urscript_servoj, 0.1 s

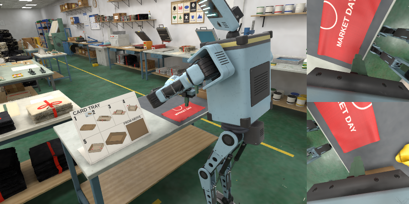R joints 70 38 -74 109 -105 99 -11, 373 -164 918, -16 -1 -99, 97 -19 -16, 0. L joints 61 29 -77 127 56 -102 10, 283 76 910, 2 -4 -100, -99 -17 -2, 0. Torso joints 506. Base. Camera -513 1046 1474, 71 -58 -40, -65 -76 -5
servoj([1.2209, 0.6580, -1.2891, 1.9019, -1.8372, 1.7214, -0.2001]) # right
rq_move(255) # right
servoj([1.0714, 0.5015, -1.3493, 2.2244, 0.9857, -1.7745, 0.1791]) # left
rq_move(255) # left
set_torso([0.506])
set_base([0.000, 0.000, 0.0000])

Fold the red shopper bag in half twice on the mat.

servoj([1.2379, 0.5981, -1.2604, 1.7311, -1.8231, 1.7444, -0.0206]) # right
rq_move(220) # right
servoj([1.1208, 0.3672, -1.4340, 2.1489, 0.9324, -1.7788, 0.5636]) # left
rq_move(220) # left
